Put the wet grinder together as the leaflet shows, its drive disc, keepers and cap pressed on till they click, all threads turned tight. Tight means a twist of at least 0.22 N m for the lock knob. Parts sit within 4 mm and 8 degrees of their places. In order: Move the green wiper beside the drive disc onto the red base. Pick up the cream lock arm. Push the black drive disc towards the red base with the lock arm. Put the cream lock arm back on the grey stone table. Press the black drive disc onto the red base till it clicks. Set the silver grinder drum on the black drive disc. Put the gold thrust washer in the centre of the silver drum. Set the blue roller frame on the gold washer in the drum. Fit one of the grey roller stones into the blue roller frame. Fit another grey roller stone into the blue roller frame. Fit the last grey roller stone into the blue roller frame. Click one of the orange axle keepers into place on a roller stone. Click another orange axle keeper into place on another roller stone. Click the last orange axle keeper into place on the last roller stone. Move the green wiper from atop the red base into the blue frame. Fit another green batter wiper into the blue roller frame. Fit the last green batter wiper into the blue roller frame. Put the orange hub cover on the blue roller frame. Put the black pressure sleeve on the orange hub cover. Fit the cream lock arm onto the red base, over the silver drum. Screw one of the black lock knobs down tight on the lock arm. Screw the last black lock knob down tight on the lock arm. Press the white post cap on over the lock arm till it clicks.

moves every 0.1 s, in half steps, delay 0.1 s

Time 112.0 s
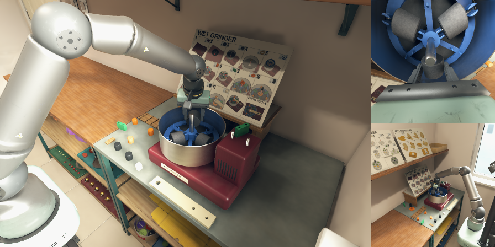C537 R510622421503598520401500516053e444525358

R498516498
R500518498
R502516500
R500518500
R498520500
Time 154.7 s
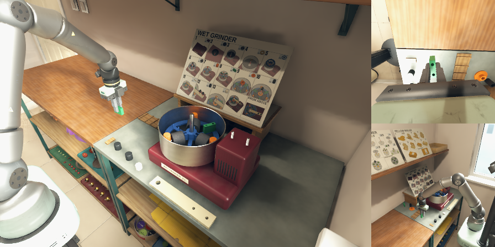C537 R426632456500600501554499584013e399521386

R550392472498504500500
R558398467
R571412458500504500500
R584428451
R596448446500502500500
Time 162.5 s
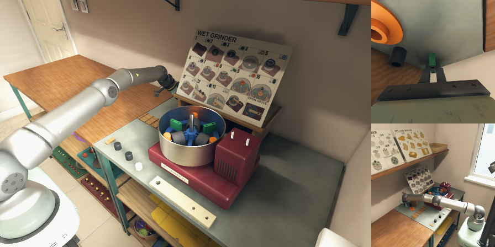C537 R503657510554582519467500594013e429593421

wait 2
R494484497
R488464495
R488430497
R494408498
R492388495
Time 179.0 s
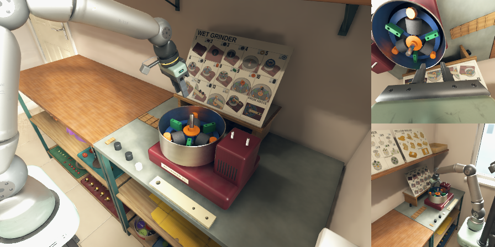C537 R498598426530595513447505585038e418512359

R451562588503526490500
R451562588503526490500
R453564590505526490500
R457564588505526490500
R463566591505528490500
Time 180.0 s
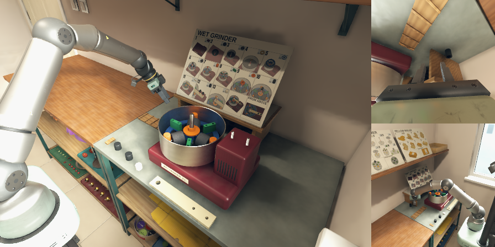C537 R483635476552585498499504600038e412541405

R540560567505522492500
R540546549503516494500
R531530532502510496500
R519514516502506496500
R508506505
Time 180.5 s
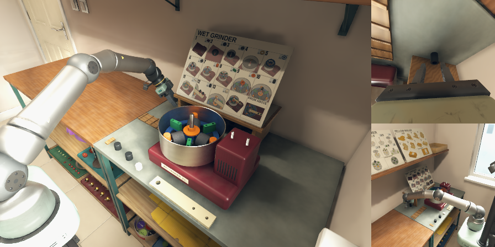C537 R491648491556582491516501599038e418570420

hold
hold
hold
hold
R508510501
R516520501
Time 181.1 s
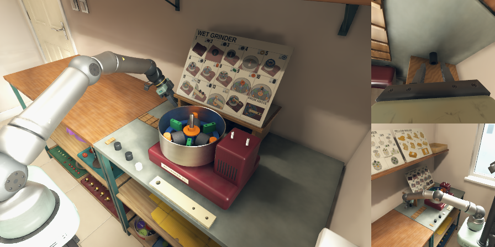C537 R492648491557582491516500599038e418572420

R522530498
R524532496
R522530496
R516522499
R508512499
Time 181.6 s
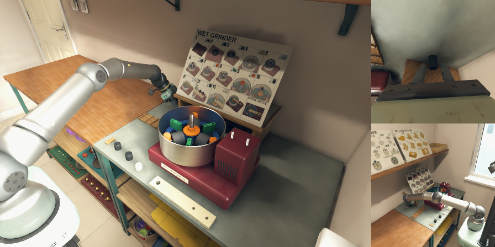C537 R497656490557582490516500599038e422579421

hold
hold
R500500500500500500462
hold
hold
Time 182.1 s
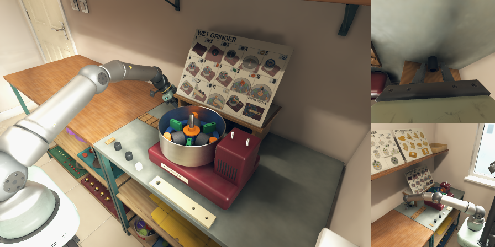C537 R498657490557582491516500599029e423580421

hold
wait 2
R492484501
R486462503
R488432503
R490414497
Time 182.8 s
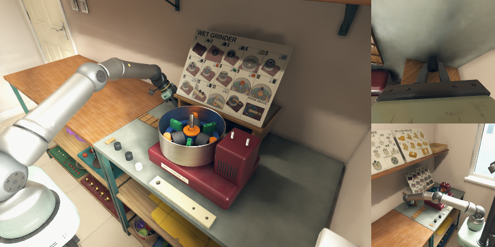C537 R497653491557582491516500599025e422577421

R473406486
R450414474500498500500
R424428460500496500500
R407442447500494500500
R406446435498494500500
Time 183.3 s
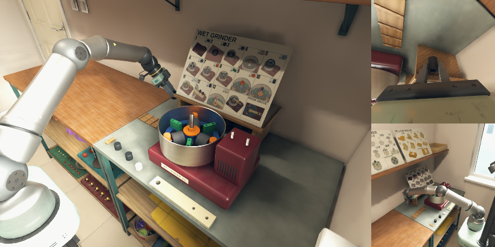C537 R486630485557582493514499599025e412553414

R417446423498494500500e444398428
R440446407498494502500
R463448393498494502500
R489452387500494500500
R506454383500494500500
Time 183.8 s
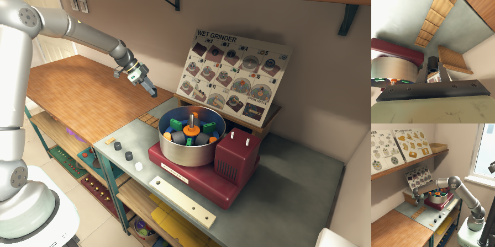C537 R467615462557582496507500600025e397525393

R520458380498494500500
R528460381498494500500
R533460383498496500500
R535460385498496500500
R545464388500494500500
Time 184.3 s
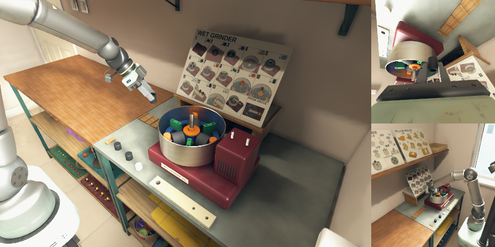C537 R472604430558582500501500600025e396510364

R562468397500492500500
R584478419498492500500
R602488443498492500500
R604498475500494500500
R596504500502494500500
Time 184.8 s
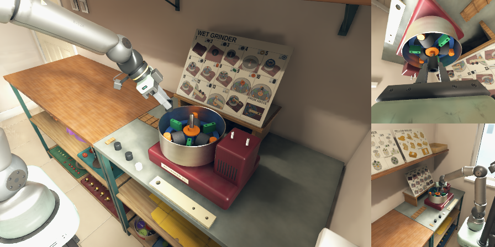C537 R491596405557582504493500600025e399506348

R571506514500496498500
R543506513500498498500
R519502508
hold
hold
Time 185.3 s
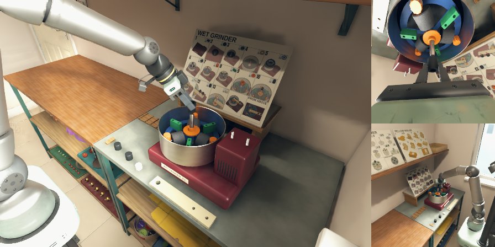C537 R508598406557582506490500600025e407509359

hold
hold
R498510500
R498518500
R500520500
R500520498
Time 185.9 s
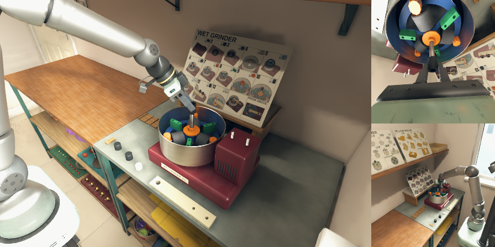C537 R508600406557582506490500600025e407510359

R500528498
R500538500
R500548502
R498552500
R498542500
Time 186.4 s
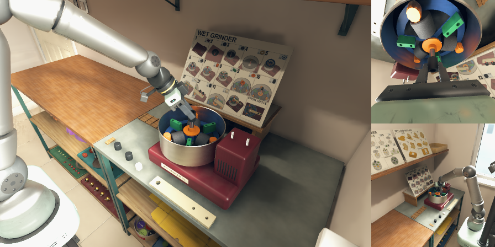C537 R508609406557582506490500600025e409512364

R500528500
R500514500
hold
hold
R500500500
hold
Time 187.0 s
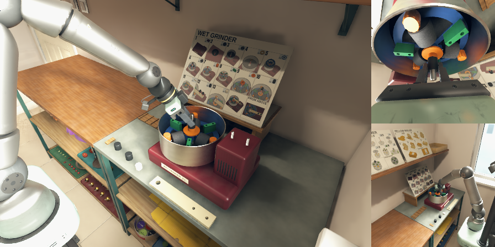C537 R508615406557582506490500600025e410513368

hold
hold
R500500500500500500513
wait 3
R500494500
R500478500
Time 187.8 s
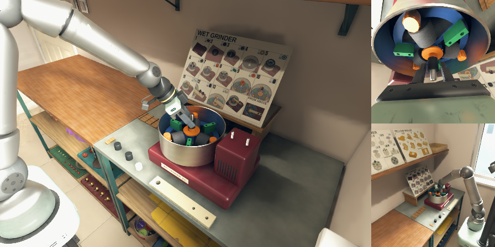C537 R508615406557582506490500600038e410513368

R500456500
R500434500
R498430496
R495446486500502502500
R487466467500508506503
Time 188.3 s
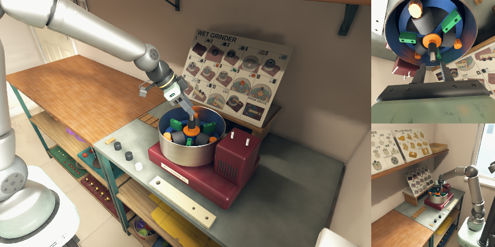C537 R508601405557582506490500600038e407510360

R477482436503514512500
R466492408505520516503
R461498387506524520500
R456506379506528522503
R456516375506530524500
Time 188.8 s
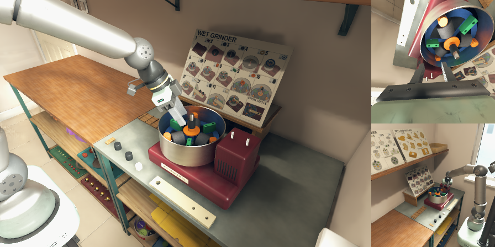C537 R500597382546589500508496600047e402506345

R460534383506530526504
R472564400508532525500
R484592425508532525503
R498612454506532526500
R508624479506530526503
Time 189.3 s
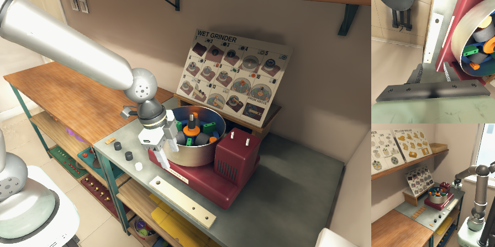C537 R492614356523597497538494592054e402506340

R516628497506528522500
R519622506505524518500
R517608511505520516500
R515590511505516514503
R511562509505512510500
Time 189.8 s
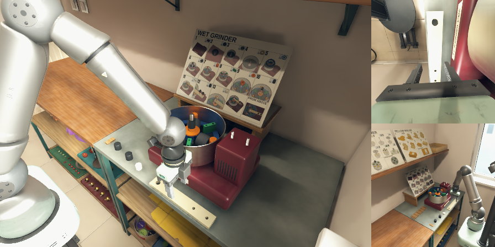C537 R496647356503600499560499580060e432519362

R506536505502508504500
R502514502
R500502500500500500500
hold
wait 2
R500508502
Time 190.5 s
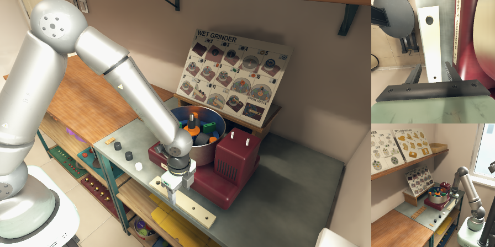C537 R497654357500600500564500577060e440525364

R500518502
R502526500
R502530500
R500526500
R500520500
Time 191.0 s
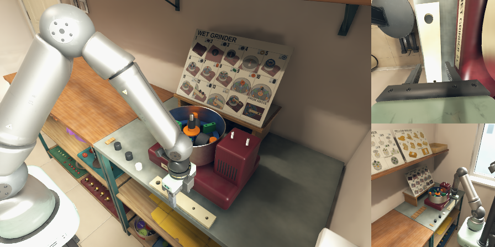C537 R497659357500600500563500577060e444528365

hold
R500502500
R500500500500500500460
R500500500500500500460
R500500500500500500460
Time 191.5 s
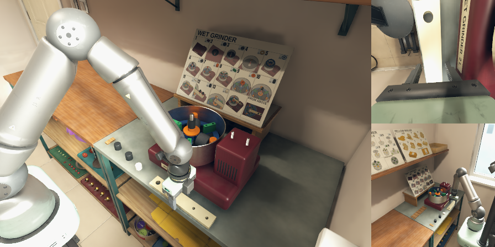C537 R497662357500600500563500577049e446529365

R500500500500500500490
R500500500500500500490
R500500500500500500490
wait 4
R500482500
R500460500
R500430500
R500406500
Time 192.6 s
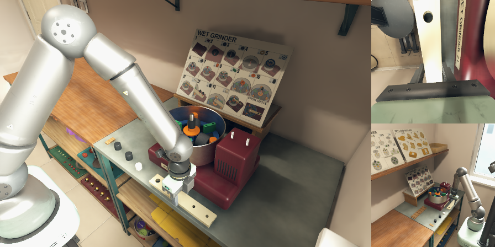C537 R497657357500600500563500577043e443527365

R498386502
R498376506
R501372514
R504374522
R510382529
